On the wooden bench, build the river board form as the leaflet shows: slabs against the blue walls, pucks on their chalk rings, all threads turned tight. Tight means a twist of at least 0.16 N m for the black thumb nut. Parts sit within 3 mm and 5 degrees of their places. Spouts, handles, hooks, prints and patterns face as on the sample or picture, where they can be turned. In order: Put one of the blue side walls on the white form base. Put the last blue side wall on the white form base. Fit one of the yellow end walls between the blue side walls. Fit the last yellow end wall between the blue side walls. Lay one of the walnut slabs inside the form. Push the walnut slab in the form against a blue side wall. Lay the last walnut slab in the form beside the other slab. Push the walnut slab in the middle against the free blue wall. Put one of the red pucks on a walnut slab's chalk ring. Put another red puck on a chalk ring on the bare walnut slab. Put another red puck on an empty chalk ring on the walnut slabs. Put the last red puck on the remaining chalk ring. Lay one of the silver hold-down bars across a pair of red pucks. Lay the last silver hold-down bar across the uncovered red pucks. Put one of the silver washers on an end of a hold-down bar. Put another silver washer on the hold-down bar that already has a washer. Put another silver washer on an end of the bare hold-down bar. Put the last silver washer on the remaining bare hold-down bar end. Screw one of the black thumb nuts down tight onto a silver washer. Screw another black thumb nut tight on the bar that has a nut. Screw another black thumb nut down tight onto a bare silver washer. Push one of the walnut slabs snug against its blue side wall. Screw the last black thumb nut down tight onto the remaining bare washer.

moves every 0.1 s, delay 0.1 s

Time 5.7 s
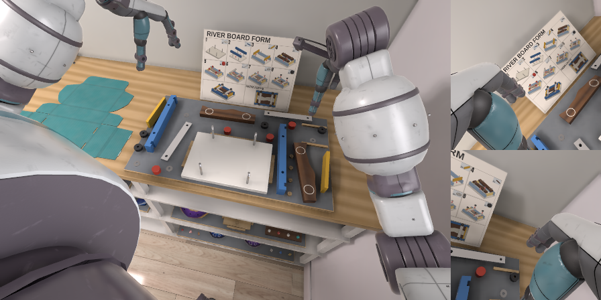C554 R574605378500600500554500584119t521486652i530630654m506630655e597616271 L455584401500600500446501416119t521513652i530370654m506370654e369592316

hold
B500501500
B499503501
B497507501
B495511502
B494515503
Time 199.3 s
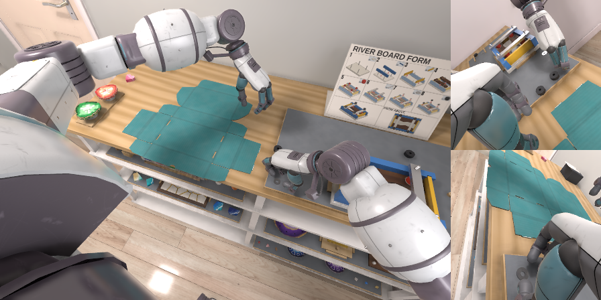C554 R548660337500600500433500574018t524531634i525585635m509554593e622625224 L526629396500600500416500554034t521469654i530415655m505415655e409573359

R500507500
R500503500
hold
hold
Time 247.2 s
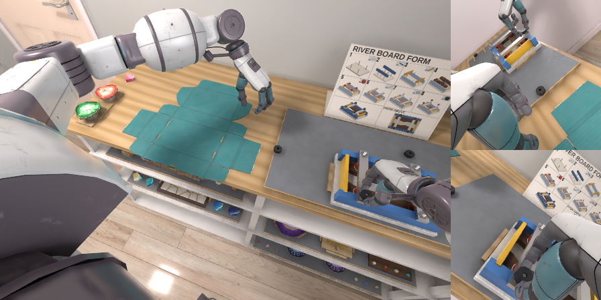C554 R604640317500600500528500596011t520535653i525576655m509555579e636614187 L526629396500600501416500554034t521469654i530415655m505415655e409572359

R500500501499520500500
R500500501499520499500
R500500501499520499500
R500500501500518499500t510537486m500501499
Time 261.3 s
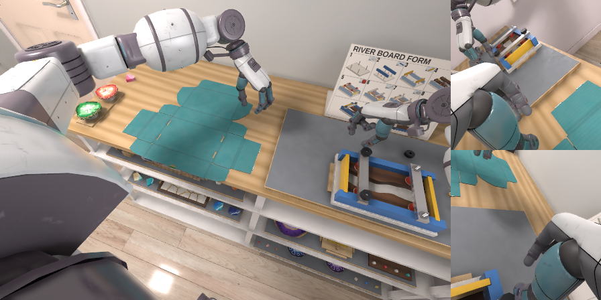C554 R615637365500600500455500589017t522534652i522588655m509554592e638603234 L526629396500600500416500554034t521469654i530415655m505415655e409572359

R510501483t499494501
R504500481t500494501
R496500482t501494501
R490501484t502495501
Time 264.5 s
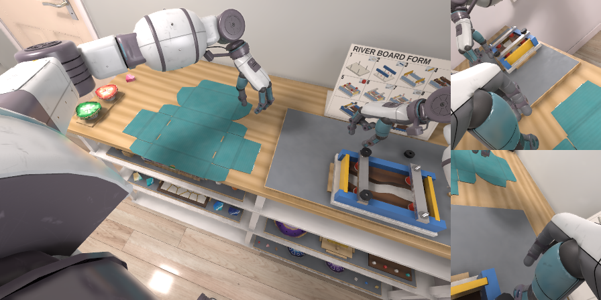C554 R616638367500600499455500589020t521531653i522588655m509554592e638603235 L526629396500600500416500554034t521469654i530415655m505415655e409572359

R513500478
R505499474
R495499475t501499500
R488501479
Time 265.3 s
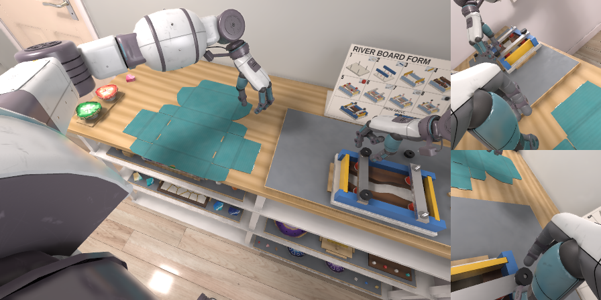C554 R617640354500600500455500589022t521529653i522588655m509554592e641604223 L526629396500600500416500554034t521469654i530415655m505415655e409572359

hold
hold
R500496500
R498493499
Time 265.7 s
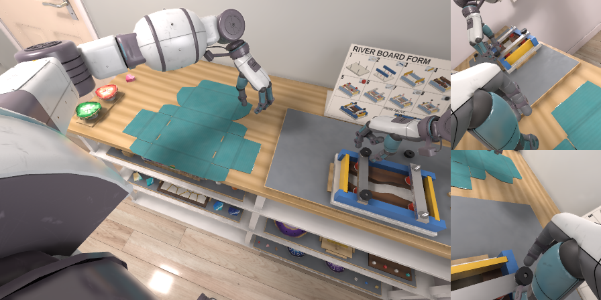C554 R617640354500600500455500589022t521529653i522588655m509554592e641604223 L526629396500600500416500554034t521469654i530415655m505415655e409572359

R490493501
R481496504
R479499509
R484499514
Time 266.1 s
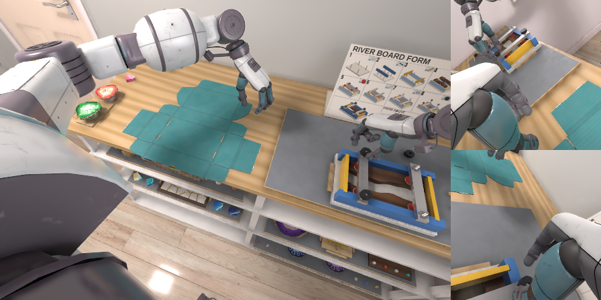C554 R612638355500600500455500589023t521527654i522588655m509554592e641604224 L526629396500600500416500554034t521469654i530415655m505415655e409572360

R490500518
R497501520t499503499
R505501518
R512501516t496504499
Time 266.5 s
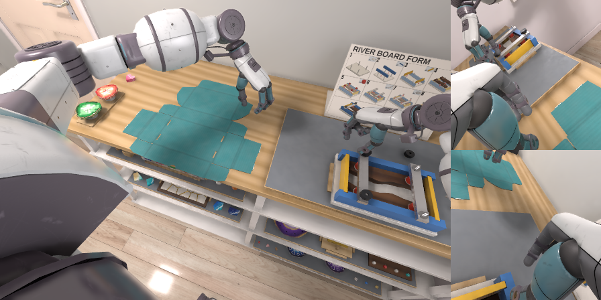C554 R609638362500600499455500589023t525528653i522588655m509554592e638605231 L526629396500600500416500554034t521469654i530415655m505415655e409572360

R519502514t495502500
R522503510t496500500
R522502499
R520500488t500498500
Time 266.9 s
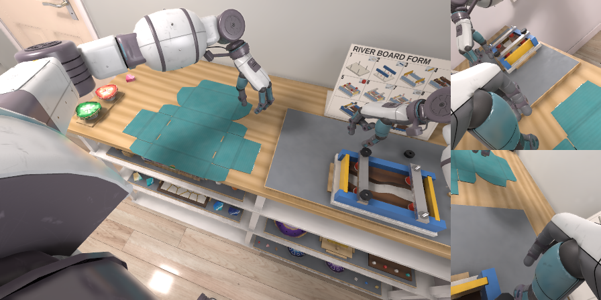C554 R616638367500600499455501589020t520531653i522588655m509554592e637603235 L526629396500600500416500554034t521469654i530415655m505415655e409572359

R514499478
R505499475t502498501
R494500475e508499475
R487502479
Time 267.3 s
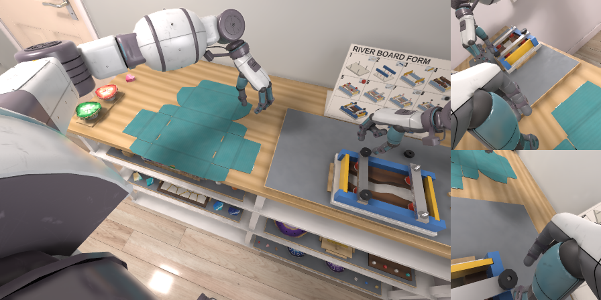C554 R620638359500600500455500589022t521529653i522588655m509554592e640603228 L526629397500600500416500554034t521469654i530415655m505415655e409572360

R490503489
R496507497
R500506501500500500500
hold
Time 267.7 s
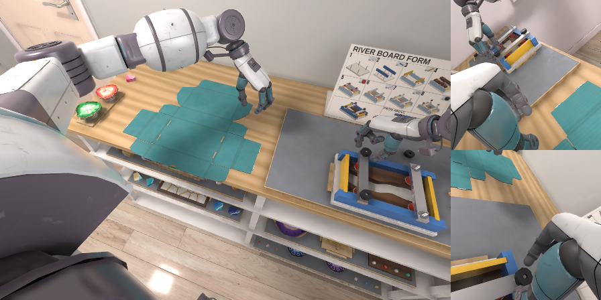C554 R617640355500600500455500589022t521528654i522588655m509554592e642604223 L526629396500600500416500554034t521469654i530415655m505415655e409572359

hold
hold
hold
R500500501t500505500i501495500
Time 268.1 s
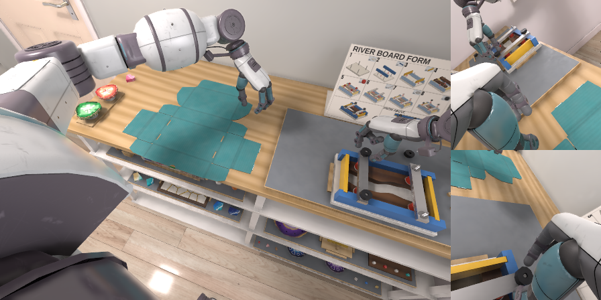C554 R617640355500600500455500589022t521528654i522588655m509554592e642604223 L526629397500600500416500554034t521469654i530415655m505415655e409572360

R500501501499501500500t500507500i501493500
Ri501493500
R500500500500501500500t500501500i501493500
R500500500500501500500t500500499i501494500
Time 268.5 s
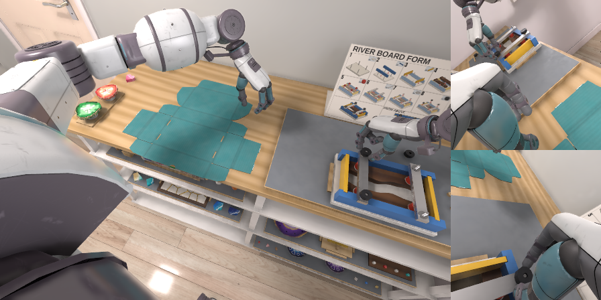C554 R617640355500600499456501590015t521532654i523581655m509554593e641604223 L526629396500600500416500554034t521469654i530415655m505415655e409572359

R500500501500502500500t501508498i501493498
R500500501500503500500t502523494i503481493m500500497
R500500500500506500500t503531491i504475490m500499496
R500500500500509500500
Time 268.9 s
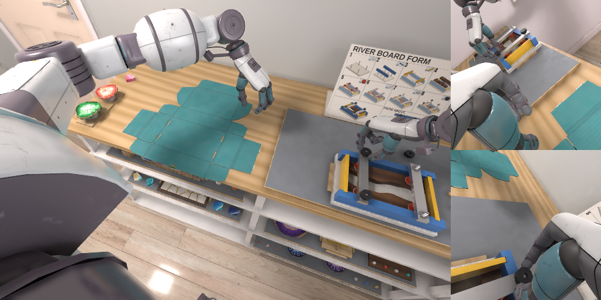C554 R617640355500600499459501591013t521533653i524577655m509554591e641604223 L526629396500600500416500554034t521469654i530415655m505415655e409572359

R500500500500512500500m500500496
R500499500501515500500t503528491m500500496
R500500500501518500500m500500496
R500500500500520500500t504530490i504474490m500500496
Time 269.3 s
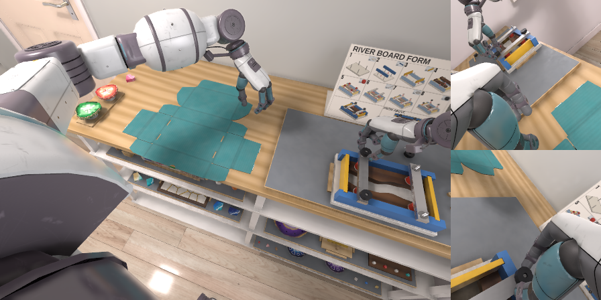C554 R617640355500600500476500597012t521534653i524577655m509554586e641605221 L526629396500600500416500554034t521469654i530415655m505415655e409572359

R500499501500520500500t504531489i504472489m500500496
R500499501500520499500t504535487i505469487m500500496
R500500501500520499500t504538485i506466485m500501497
R500499500500520499500m500501498
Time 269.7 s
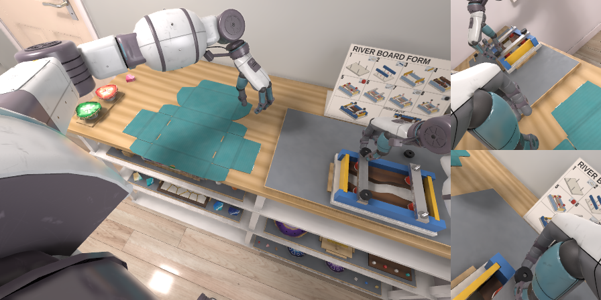C554 R617640355500600499504501600011t522534653i526577655m509554581e638609220 L526629397500600500416500554034t521469654i530415655m505415655e409572359

R500499501500520500500t505537486m500501498
R500500501500520500500m500501499
R500500501500520499500
R500500501500520499500
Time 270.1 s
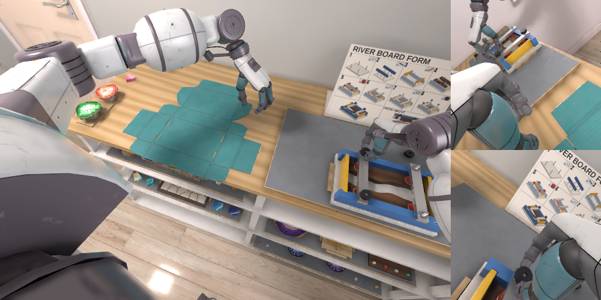C554 R618640354499600500531500595011t520535653i527577655m509555579e635613221 L526629397500600500416500554034t521469654i530415655m505415655e409572360

R500500501500520499500t507538486i503466485
R500500501500520500500
R500500501499520500500
R500500501499520499500
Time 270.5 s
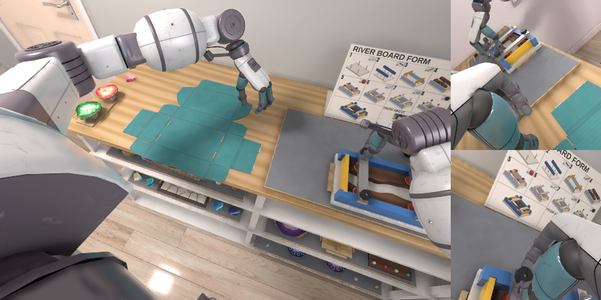C554 R618640354499600500556500583012t521535653i524577655m509556579e630617224 L526629397500600500416500554034t521469654i530415655m505415655e409572360

R500499501499520499500e489506516
R501499501500520499500
R501500501500520499500
R501500501499520499500
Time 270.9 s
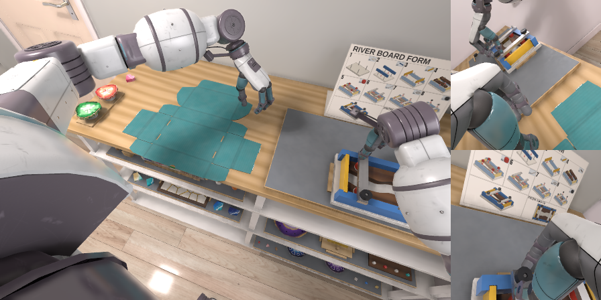C554 R618640354500600500576500564012t521534653i524577655m509556579e625620230 L526629396500600500416500554034t521469654i530415655m505415655e409572359

R500500501499520500500
R501500501499521500500
R501500501499521499500
R501499501499520499500e487502520
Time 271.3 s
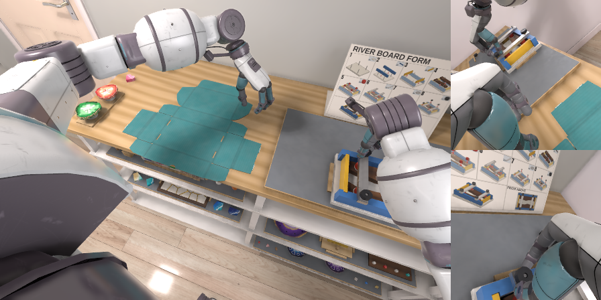C554 R618640354499600500591501541012t521534653i524577655m509556579e619624236 L526629396500600500416500554034t521469654i530415655m505415655e409572359

R501500500499519499500
R501500500499514499500
R501500500499509500500t508538485i506467485
R501500500500506500500
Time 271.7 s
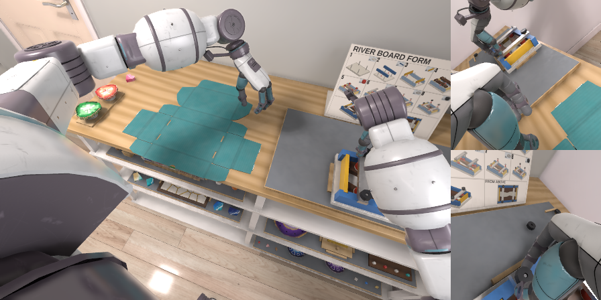C554 R618640354500600500598500519012t520534653i524577655m509556579e614625242 L526629396500600500416500554034t521469654i530415655m505415655e409572359

R501500500500505500500
R501500500499505500500
R499497505500504500500e485506509
R498494509502504499500e451524515
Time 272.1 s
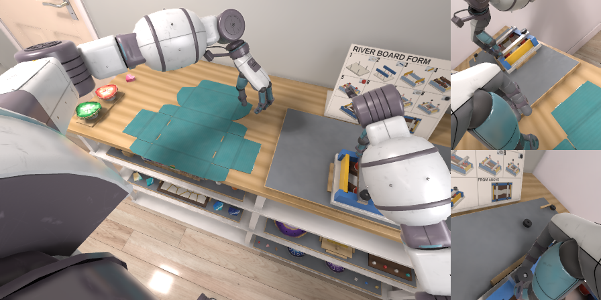C554 R618640354500600500599501512012t521534653i524577654m509556579e612625244 L526629396500600500416500554034t521469654i530415655m505415655e409572359

R499496505501505499500e418538519
R501501497498506500500e420532517
R501501496498507500500
R500501497499507499500
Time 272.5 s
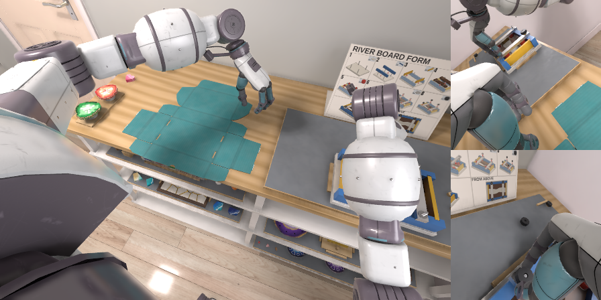C554 R618640354499600500600501506012t521535653i524577654m509556579e587637250 L526628396500600501416500554034t521469654i530415655m505415655e409572359

R500501498499507499500e490500507
R500500499499507500500e485501510
R500500499499507500500e479502511
R500500499500507500500e477502511
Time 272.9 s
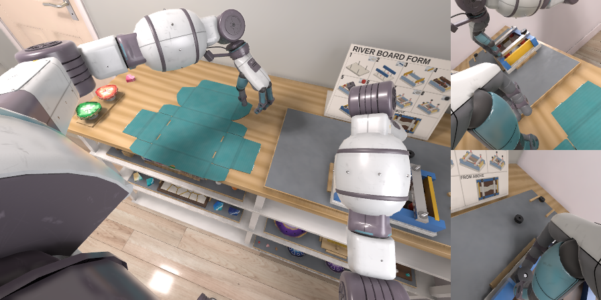C554 R618640354499600500600501496012t522535653i524577654m509556579e580637253 L526629396500600500416500554034t521469654i530415655m505415655e409572360

R500500500500507500500e478501511
R500500499499507500500e479499511
R500500499500499500500e501500499
Re510500495
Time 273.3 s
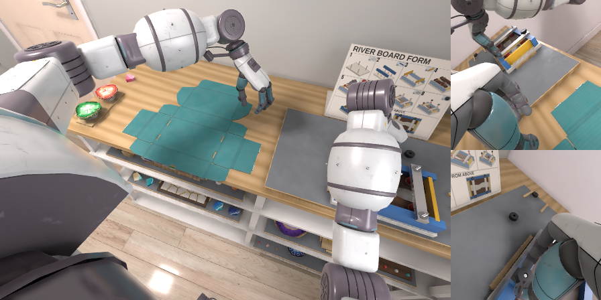C554 R618640354499600500599501488011t521535653i523577654m509556579e572638257 L526629396500600500416500554034t521469654i530415655m505415655e409573359

hold
hold
hold
Rt505532489i505471489
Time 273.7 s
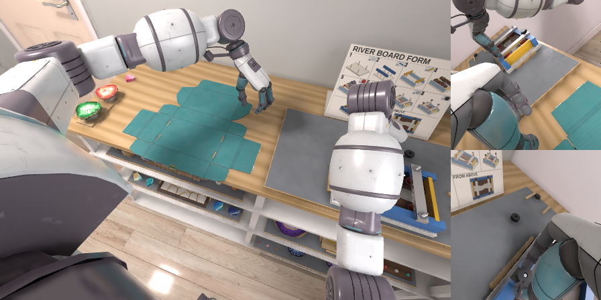C554 R618640354500600500600500492011t522535653i524577654m509556579e574638255 L526629396500600500416500554034t521469654i530415655m505415655e409572359

Rt502514497i502488497 L500500500
R500500500500499500500t500499500i500499500
Ri500500499
R500500500500499500500i500500499
R500499500t500500499i500501500
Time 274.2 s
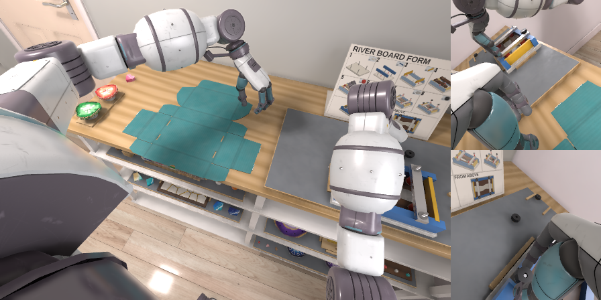C554 R618640354500600500600500493015t522532654i523579655m509556579e575638255 L526629396500600500416500554034t521469654i530415655m505415655e409573359

R500494500t500499500i500502500
R500488500t500495500i499506500m500499503
R500482500t500492500i499510500m500499507e492497510
R501481500t500491500i499512500m500498509e485497512
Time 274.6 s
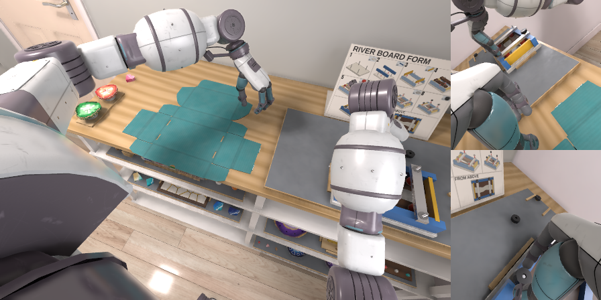C554 R618638354500600500600500493018t522531653i523582654m509555580e575638255 L526629396500600500416500554034t521469654i530415655m505415655e409572359

R505487500t500493500i499509500m500499509
R513493500m500500507
R526499499500501500500t500499500e521494499
R539500499500503500500e527492500
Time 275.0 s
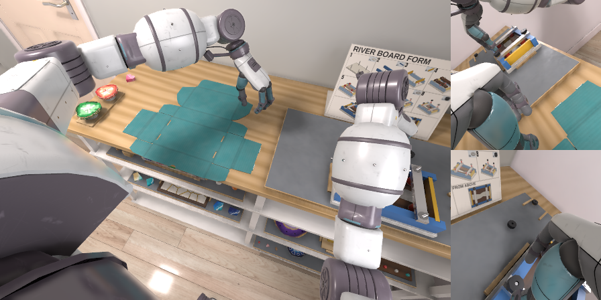C554 R620633354500600500600500493032t522522653i522594654m509554591e573636259 L526629396500600500416500554034t521469654i530415655m505415655e410572359

R551500498500504500500e528490501
R554501498500504500500e525489502
R555500498500504500500e526488502
R555498498500504499500e526487503
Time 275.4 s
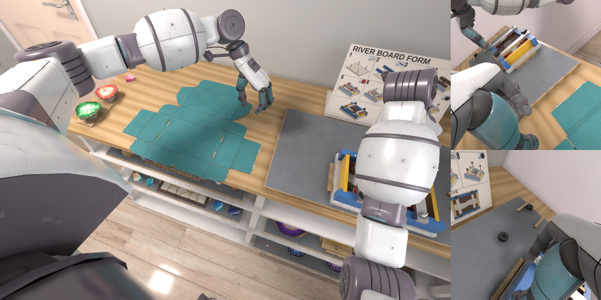C554 R638633353499600500599501489032t522522653i522594654m509554592e583633259 L526629396500600500416500554034t521469654i530415655m505415655e409573359

R556500497501504499500e526486502
R556500498501503499500
R556501498501503499500
R555505498500504500500
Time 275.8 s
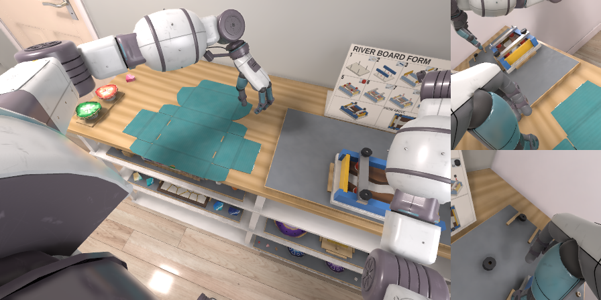C554 R661633352499600500599500483032t522522653i522594654m509554592e594626261 L526629397500600501416500554034t521469654i530415655m505415655e409572359

R555508498500504499500
R556507498501504499500
R556510498501504499500
R556511498501504499500
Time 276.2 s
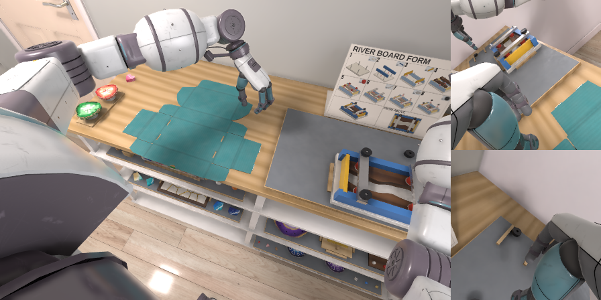C554 R683635352499600499598501478032t522522653i522594654m509554592e603619264 L526629397500600500416500554034t521469654i530415655m505415655e409573359

R554513498500503499500
R554514498500503499500
R550516498501503498500
R545517498501503498500
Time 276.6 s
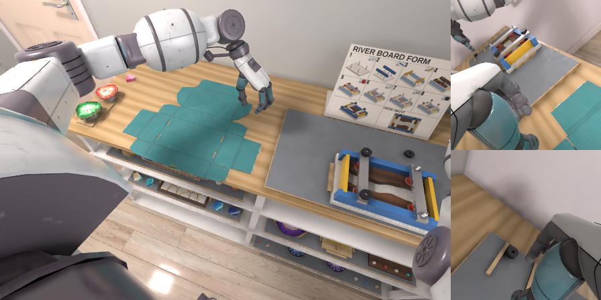C554 R705640351499600499596501473032t522522653i522594654m509554592e613608267 L526629397500600501416500554034t521469654i530415655m505415655e409573359

R536519498501503499500
R527519500501502499500
R515518500
R507516500
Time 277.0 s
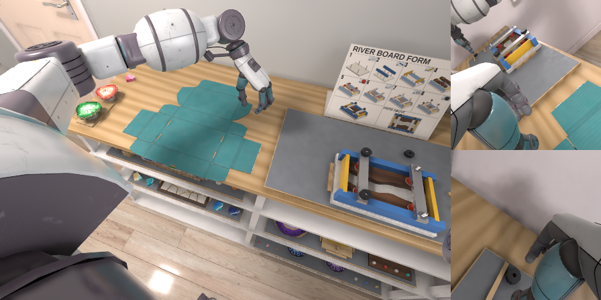C554 R721647351499600500595501469032t522522653i522594654m509554592e620596271 L526629397500600501416500554034t521469654i530415655m505415655e409572359

R502509500
hold
hold
hold
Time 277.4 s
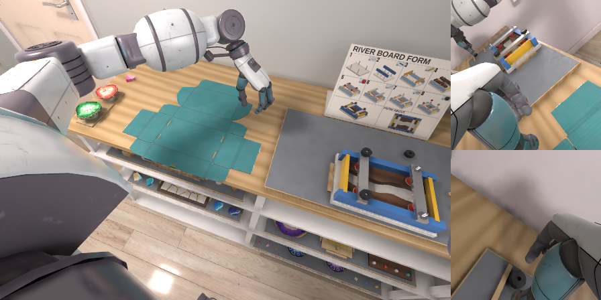C554 R723652350500600500595500469032t522522653i522594654m509554592e620594271 L526629397500600500416500554034t521469654i530415655m505415655e409572359

hold
R500507501t500504500i500497500
R500513501499500500500t499505500i500496500
R500516501t499505500i500496500
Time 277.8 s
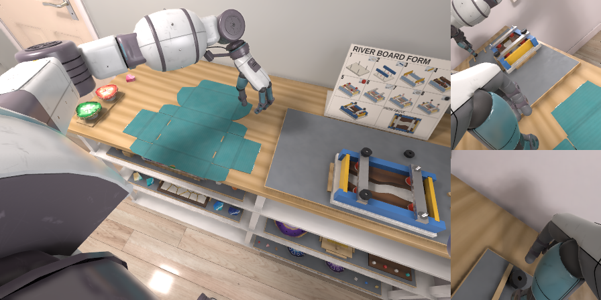C554 R723653351500600500595500469030t522524653i522593654m509554592e620595272 L526629397500600500416500554034t521469654i530415655m505415655e409573359

R500512501t500504500i501496500
Rt500504500i500496500
Rt500504500i500496500
R500500500t500504500i500496500
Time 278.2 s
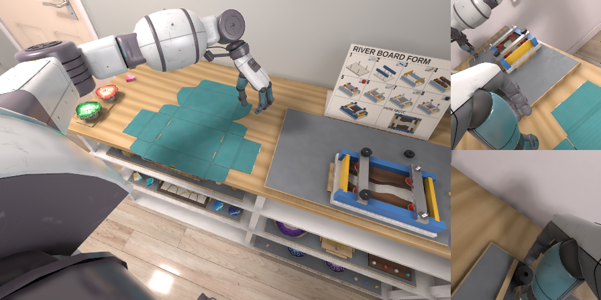C554 R723657351500600499595500469022t521529653i522588654m509554592e620593273 L526629396500600500416500554034t521469654i530415655m505415655e409573359

Rt500504500i500496500
Rt500504500i500496500
Rt500504500i500496500
Rt500504500i500496500
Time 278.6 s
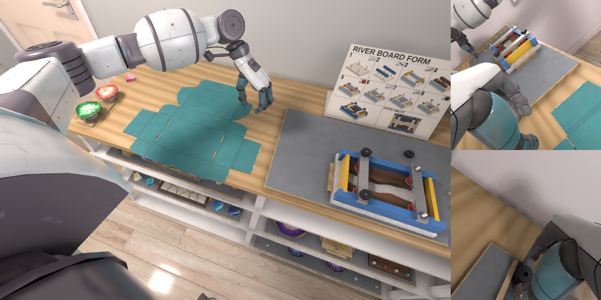C554 R723658351500600499595500469015t521533653i523583655m509554592e620593273 L526629397500600500416500554034t521469654i530415655m505415655e409573359

Rt500504500i501496500
Rt500500499i500500501
Rt501505499i501495499m500500499
Rt501512497i502489497m500500496
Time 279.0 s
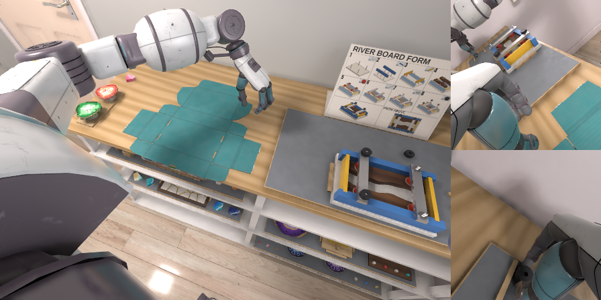C554 R723657351500600499595500469013t521535653i523582655m509554592e620593273 L526629397500600500416500554034t521469654i530415655m505415655e409573360

Rt501516496i502484495
Rm500500496
Rt502516496i502484496m500500496
Rm500500496
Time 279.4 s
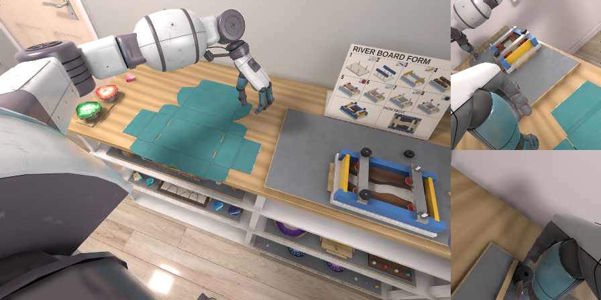C554 R723658351500600499595500469010t521537653i523580654m509554588e620593273 L526629397500600500416500554034t521469654i530415655m505415655e409573359

R500496500m500500496
R500490500m500500496
R499482499500499500500
R496474497500497500500m500500496
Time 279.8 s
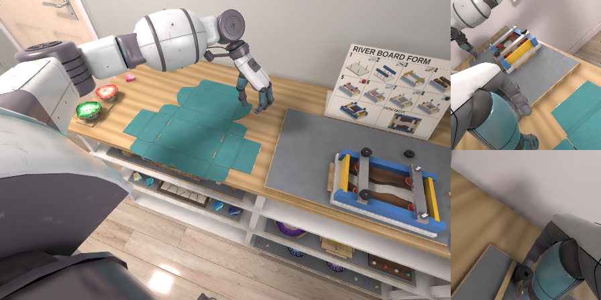C554 R723655351500600499595500469010t521537653i523580655m509554582e620593272 L526629396500600500416500554034t521469654i530415655m505415655e409573359

R491471494500493500500
R485471491500487500500e497534474
R479475488500483500500m500502499e496538468
R476477486500480500500
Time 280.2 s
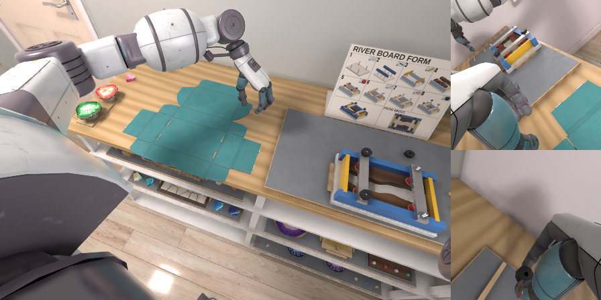C554 R718644348501600499598499482010t521537653i523580655m509554579e619602266 L526629396500600500416500554034t521469654i530415655m505415655e409572359

R475478486500479501500
R475482485500479501500
R474487486500479501500
R474490486500479501500
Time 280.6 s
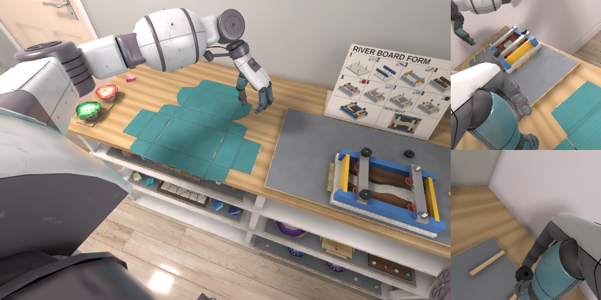C554 R708635342502600500599498510011t521537653i523580655m509556579e617616253 L526629396500600500416500554034t521469654i530415655m505415655e409572359

R475493486500479501500
R475497486500480501500
R475499486500480501500
R475500486500479501500
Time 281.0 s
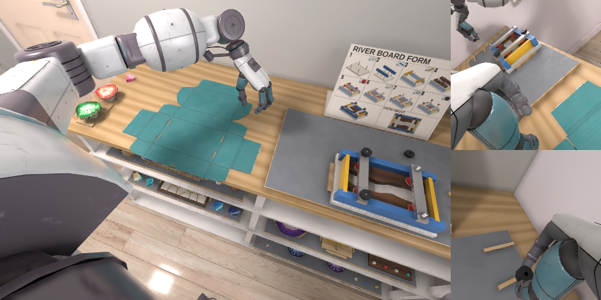C554 R698633337502600500593498538011t521537653i523580655m509556579e615624240 L526629396500600500416500554034t521469654i530415655m505415655e409572359

R475501486500479501500
R475501485499479501500
R474501486500479502500
R475500486500479502500e504505471
